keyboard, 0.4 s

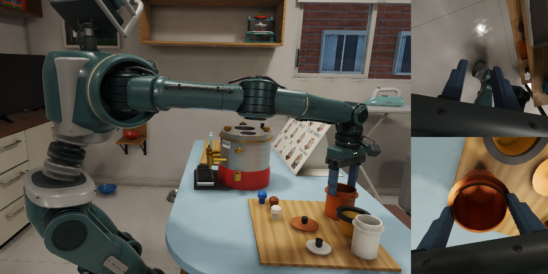R 388 332 796, 0 100 0, -85 0 -52, 74. L -263 236 1467, 0 100 0, 83 0 -56, 34. Base. Camera 428, 0 24 97, 100 -2 0

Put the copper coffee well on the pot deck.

R> a12 r62 w16 x5
